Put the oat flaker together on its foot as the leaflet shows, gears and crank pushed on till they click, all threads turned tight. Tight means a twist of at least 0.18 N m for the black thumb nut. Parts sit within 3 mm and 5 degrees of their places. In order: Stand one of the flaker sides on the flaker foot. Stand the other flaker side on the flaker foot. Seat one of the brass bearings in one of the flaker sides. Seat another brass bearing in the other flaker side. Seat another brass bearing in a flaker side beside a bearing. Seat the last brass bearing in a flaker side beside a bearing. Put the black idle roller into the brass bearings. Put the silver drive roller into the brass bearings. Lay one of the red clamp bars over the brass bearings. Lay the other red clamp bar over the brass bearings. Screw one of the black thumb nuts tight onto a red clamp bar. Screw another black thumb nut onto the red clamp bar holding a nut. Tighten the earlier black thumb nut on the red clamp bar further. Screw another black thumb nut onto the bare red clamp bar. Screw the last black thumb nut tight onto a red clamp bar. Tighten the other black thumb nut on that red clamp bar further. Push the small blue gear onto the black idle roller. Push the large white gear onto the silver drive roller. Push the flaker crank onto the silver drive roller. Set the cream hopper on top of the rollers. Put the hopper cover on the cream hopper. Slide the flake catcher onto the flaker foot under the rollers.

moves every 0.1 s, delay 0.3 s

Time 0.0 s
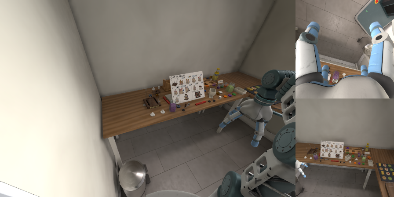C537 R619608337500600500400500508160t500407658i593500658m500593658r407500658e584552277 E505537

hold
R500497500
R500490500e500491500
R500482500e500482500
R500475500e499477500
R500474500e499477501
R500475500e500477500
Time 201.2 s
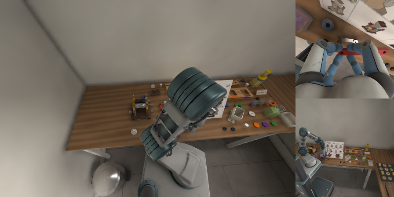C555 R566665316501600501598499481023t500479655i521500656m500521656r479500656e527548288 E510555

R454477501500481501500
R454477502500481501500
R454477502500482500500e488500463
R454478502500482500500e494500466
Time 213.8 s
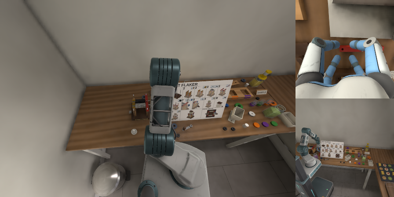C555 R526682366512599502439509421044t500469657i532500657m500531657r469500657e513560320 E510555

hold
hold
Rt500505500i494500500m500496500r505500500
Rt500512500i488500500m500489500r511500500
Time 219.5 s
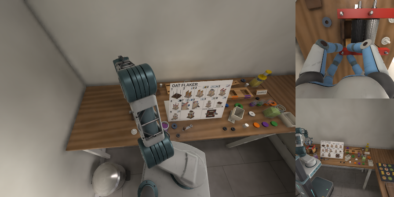C555 R474654365509600501435506424023t500479655i521500656m500521655r479500656e492556305 E510555

Rt500519490i467500478m499468478r534500477
Rt500507497i488500494m499488494r513500494
Rt500499500i501500500m500501500r499500500
Rt500497500i503500500m500503500r497500500
Rt500496500i504500500m500504500r496500500
Rt500490501i510500501m500509501r491500501
Rt500489502i512500501m500511501r490500501
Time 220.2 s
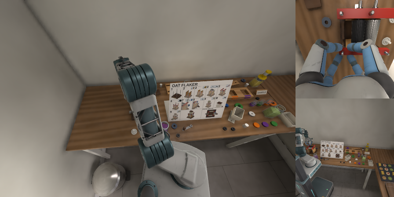C555 R474654365509600501435506424026t500478655i522500656m500523656r477500656e492557305 E510555

Rt500493501i513500501m500507501r493500500
R500501499500500500500t500498501i513500502m500503501r497500501
R500501499i512500502
R501501500500500500500i512500503
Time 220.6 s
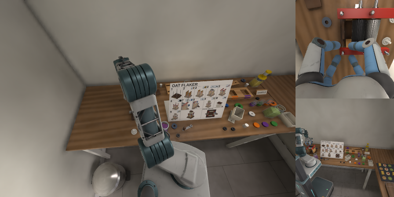C555 R474654365509600501435506424044t500469656i527500656m500531657r469500657e492557305 E510555

R501501501i512500503
R501500501i511500504
R501498501i511500504
R501497502
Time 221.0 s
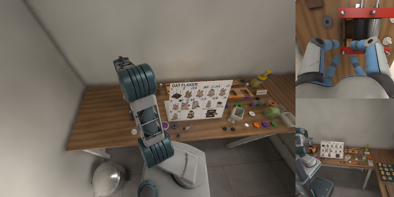C555 R473654366509600501435506424049t500466657i532500655m500534657r466500658e492557305 E510555

hold
Ri505500502
Ri503500501
Ri502500501
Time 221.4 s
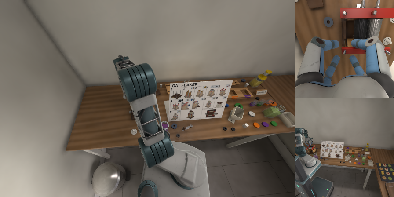C555 R473653367509600501435506424049t500466657i538500658m500534657r466500658e492557306 E510555

R501500500t500505500i495500500m500495500r506500500
R500496499i492500499
R500490499i492500499m500495500
R502481499t500502499i493500498m500496499r505500498
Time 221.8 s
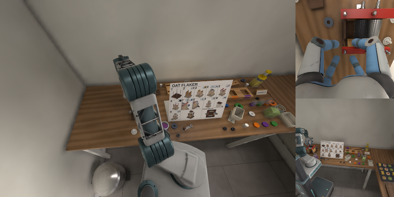C555 R473653367509600501435506424049t500467657i538500659m500534657r466500658e492557306 E510555

R507475498500501500500t500508497i486500495m500488496r513500495e505494488
R518471494500502501500t500501500i497500500m500499500r501500500e510491483
R530471490500503501500r497500501
R540471488500504500500i504500502
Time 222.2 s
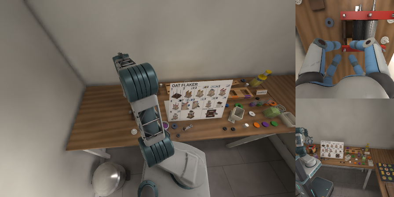C555 R474647366509600501435507424037t500472657i530500657m500528657r473500657e493555304 E510555

R545472487500504500500t500498501
R547473486500504500500
R549475485500504501500
R550481485499505501500
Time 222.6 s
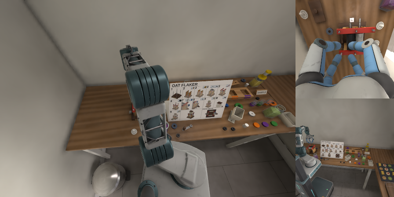C555 R488635362508600501431506428035t500473657i527500657m500527657r473500657e499550296 E510555

R551489485499505500500
R551501485499504500500
R551510485500504500500
R551516485500505500500
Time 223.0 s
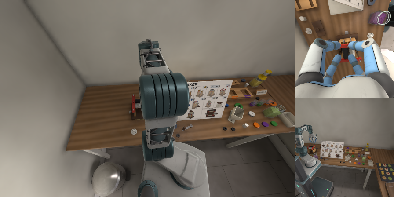C555 R508626356506600501427505432036t500472658i528500658m500528657r472500657e507546286 E510555

R551519485500505500500
R551520485500504500500
R551519484500504500500
R551519484499505500500
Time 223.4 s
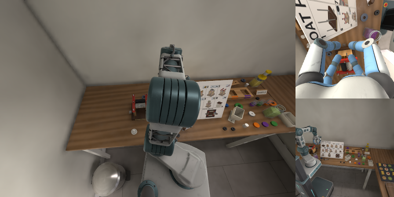C555 R530630350505600501422504437037t500472658i528500658m500528657r472500657e511545281 E510555

R551519485499505500500
R551520485500504500500
R551519484500504500500
R550519484500505500500
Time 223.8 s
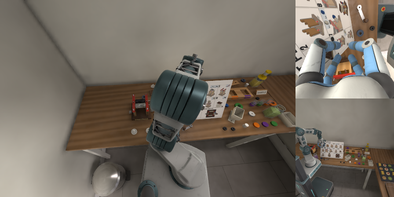C555 R552639343504600500418503442037t500472658i528500658m500528657r472500657e516545284 E510555

R548519486500505500500
R537514490500503500500
R526509492500502500500e522499506
R520507494500502499500e520499501
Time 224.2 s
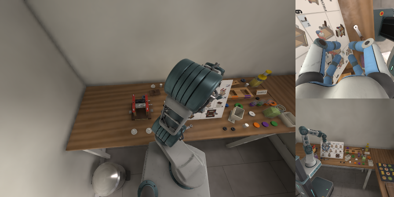C555 R573647336503600500415502448037t500472658i528500658m500528657r472500657e525545293 E510555

R520508494e520499500
R519508494500502500500e521500501
R528511491501503501500e532500501
R542516488501504501500e547500501
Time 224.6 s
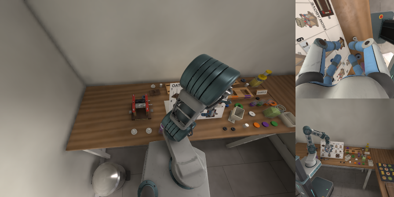C555 R585652333503600500413502451037t500472658i528500658m500528657r472500657e535545297 E510555

R550518485500504501500e557500501
R551519484500504501500e561501500
R550519484500504500500e561502500
R551520484501505500500e560504499
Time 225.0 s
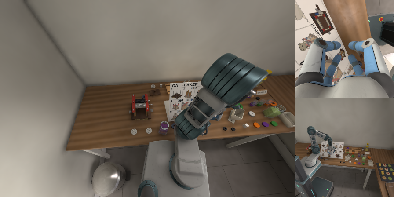C555 R599657329502600500411502455037t500472658i528500658m500528657r472500657e549545297 E510555

R551520484501505500500e559506498
R550519484501504500500e558509496
R544521486500504500500e553511497
R536524489500503500500e546513499
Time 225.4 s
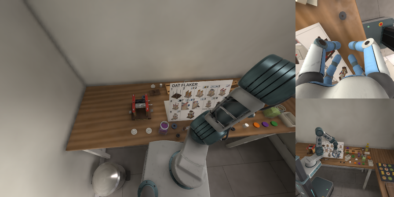C555 R620666322500600500408500460037t500472658i528500658m500528657r472500657e576546298 E510555

R523522494500502500500
R511517497
R503510499
hold
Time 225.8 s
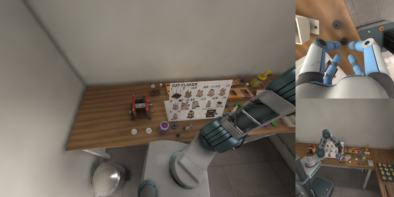C555 R638675317499600500406499465037t500472658i528500658m500528657r472500657e599551297 E510555

hold
hold
hold
R500503500
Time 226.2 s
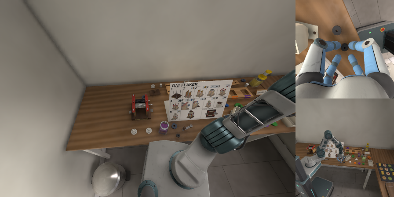C555 R640679317500600500406500465037t500472658i528500658m500528657r472500657e604554299 E510555

R500507500
R500512501
R499515501
R499513500
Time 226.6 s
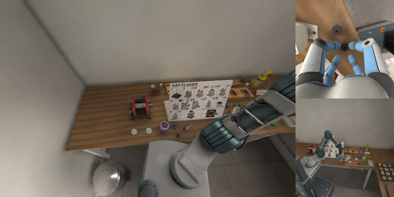C555 R639680317500600500406500465037t500472658i528500658m500528657r472500657e605554299 E510555

R500509500
hold
R500501500
hold
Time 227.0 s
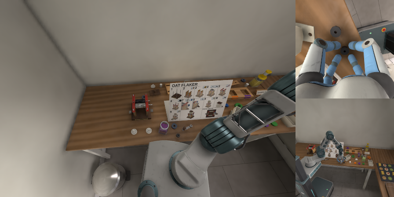C555 R639685317500600500406500465037t500472658i528500658m500528657r472500657e608557301 E510555

hold
Rt500505500i495500500m500495500r505500500
Rm500490500r510500500
Rt500506500i495500500m500495500r504500500
Rt500506500i495500500m500495500r505500500
Rt500505500i495500500m500497500r503500500
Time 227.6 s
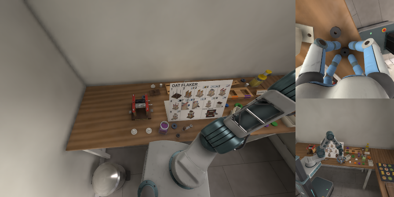C555 R639686317500600500406500465035t500473658i527500658m500527657r473500657e609557301 E510555

Rt500505498i492500497m500492497r508500497
Rt500509494i485500492m500484491r515500492
Rt500511493i481500490m500480489r519500490
Rt500511494i482500490
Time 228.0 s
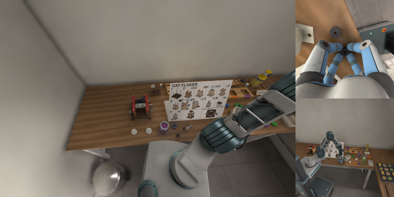C555 R639686317500600500406500465022t500479658i521500658m500521658r479500658e609557301 E510555

Ri482500490m500480489r518500490
Rr519500490
hold
hold
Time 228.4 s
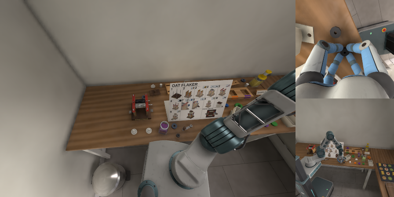C555 R639686317500600500406500465019t500481656i519500657m500519657r482500657e609557301 E510555

hold
Re504499495
hold
Re506499490
hold
R500500500501500500500e506500489
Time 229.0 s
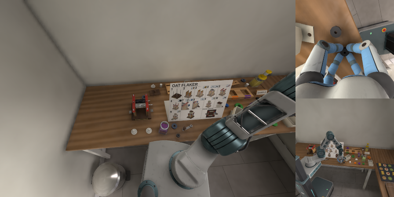C555 R639686317500600500406500465019t500481656i519500657m500519657r482500656e610557300 E510555

R500500501e506501489
Re504502489
Re503502490
Re503503490
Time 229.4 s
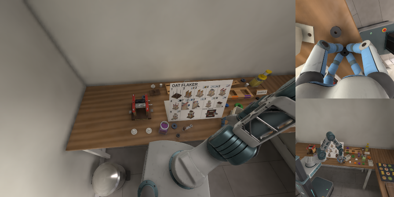C555 R639686317500600500406500465019t500481656i519500657m500519657r482500656e612557297 E510555

Re502503489
Re501504489
Re501504488
Re500504487
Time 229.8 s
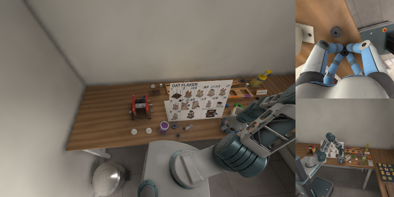C555 R639686317500600500406500465019t500481656i519500657m500519657r482500656e614558293 E510555

Re500506488
Re499506488
Re498506488
R500499500e497507487
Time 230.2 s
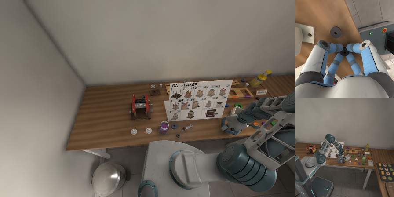C555 R639686317500600500406500465019t500481656i519500657m500519657r482500656e614560288 E510555

R500495500e497504490
R497491500e495497492
R490485501500498500500e489490491
R480480502500495500500
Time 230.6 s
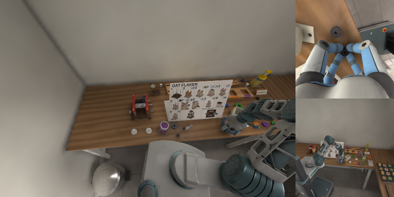C555 R639686317500600500406500465019t500481656i519500657m500519657r482500656e613563283 E510555

R466478502500492500500
R455478504500490500500
R449479504500488500500
R447480504499488501500
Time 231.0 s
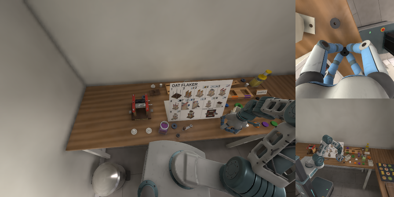C555 R633679317500600500408500461019t500481656i519500657m500519657r482500656e609559279 E510555

R447480504499488501500
R447480504499487501500
R446479504500487501500
R446479504500488501500
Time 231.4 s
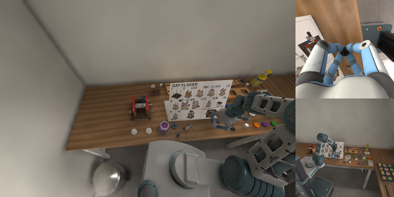C555 R612670319500600500416500446019t500481656i519500657m500519657r482500656e596552274 E510555

R447480504499488500500
R447480505499487500500
R446480505499487501500
R446480505499488501500
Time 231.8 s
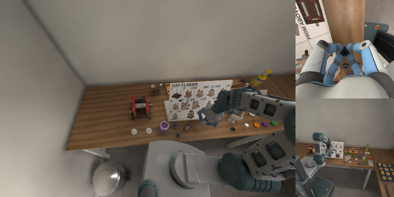C555 R589661320500600501427501431019t500481656i519500657m500519657r482500656e588547268 E510555

R447483507499488501500
R447488509500487501500
R446493513500487501500
R446496517499488501500
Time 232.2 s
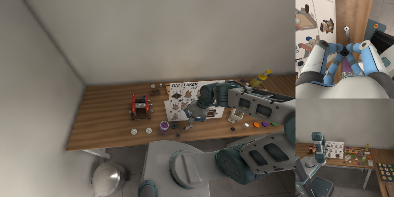C555 R566652322501600500441500419019t500481656i519500657m500519657r482500656e584546266 E510555

R447497522499488501500e475506533
R449496525500488501500
R451495525500487501500
R451495528500487501500
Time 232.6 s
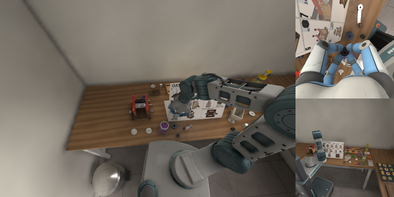C555 R543649328500600499458499409019t500481656i519500657m500519657r482500656e579546276 E510555

R450496529501488501500t500510496i482501490m500479489
R450495528501488500500
R451495528500488500500
R451495529500487501500
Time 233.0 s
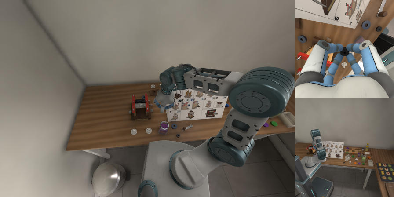C555 R522647340500600498475498403019t500481656i519500657m500519657r482500656e567549291 E510555

R451495528501487501500
R451494528501488501500
R450495528500488501500
R453496527500488500500e463520526
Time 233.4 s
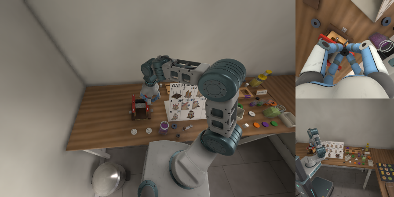C555 R500645352500600498494498400019t500481657i519500657m500518657r482500656e552554305 E510555

R460501522501490500500
R470505516501493501500
R483508510501496501500
R494508505
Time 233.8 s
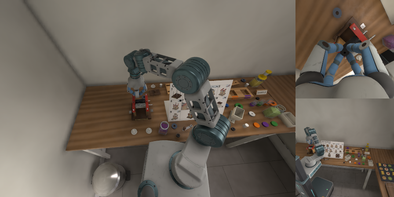C555 R480643363500600498512498401019t500481657i519500657m500518657r482500656e536561318 E510555

R499505501
hold
hold
hold
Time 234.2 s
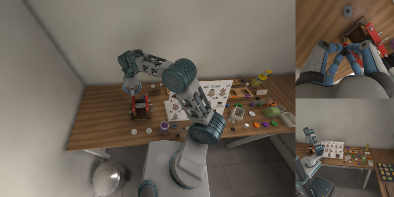C555 R473646367500600499517499401019t500481657i519500657m500518657r482500656e528566323 E510555

R501500499501498500500
R501501498501496500500
hold
R500501500
R500501500500499500500
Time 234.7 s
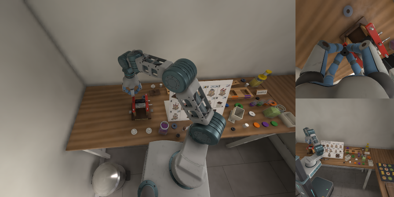C555 R473646367500600499518499402019t500481657i519500657m500518657r482500656e528566322 E510555

hold
hold
hold
R500502500
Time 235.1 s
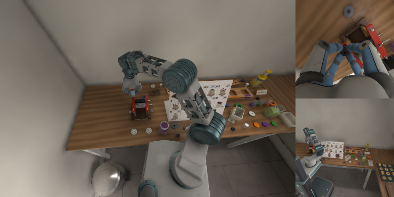C555 R474647367500600500521500402019t500481657i519500657m500518657r482500656e528566322 E510555

R500503501
R500503501
R500503500
R500504499
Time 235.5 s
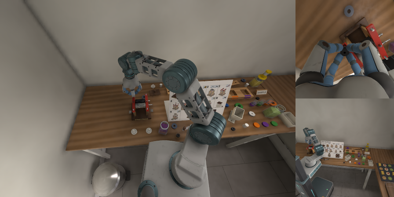C555 R474647366500600500521500402019t500481657i519500657m500518657r482500656e528566322 E510555

R500504500
hold
hold
hold
